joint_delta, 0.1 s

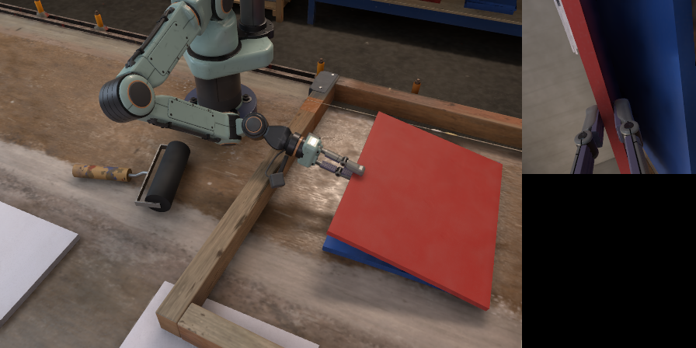R joints 46 93 31 136 -57 -30 -40, 335 154 852, 69 69 -22, -16 -15 -98, 10. Camera 798 -194 1424, -65 24 -72, 36 93 -2

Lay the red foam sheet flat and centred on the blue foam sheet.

R468461500499552442572526
